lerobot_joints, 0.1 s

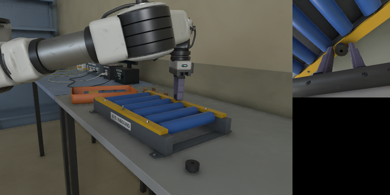R joints 42 102 -85 91 102 -95 70, 781 39 875, 0 -1 -100, 35 94 -1, 34. Torso joints 504. Base. Camera 342 -560 1043, 45 86 -24, 89 -46 2
{"j1.pos": 42.4, "j2.pos": 102.4, "j3.pos": -85.4, "j4.pos": 91.3, "j5.pos": 102.1, "j6.pos": -94.5, "j7.pos": 70.0, "grip.pos": 31, "t1.pos": 504.2, "forward.pos": 0.0, "left.pos": 0.0, "turn_left.pos": 0.0}

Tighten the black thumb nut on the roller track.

{"j1.pos": 42.2, "j2.pos": 100.9, "j3.pos": -84.1, "j4.pos": 91.3, "j5.pos": 100.7, "j6.pos": -96.0, "j7.pos": 42.3, "grip.pos": 31, "t1.pos": 504.2, "forward.pos": 0.0, "left.pos": 0.0, "turn_left.pos": 0.0}
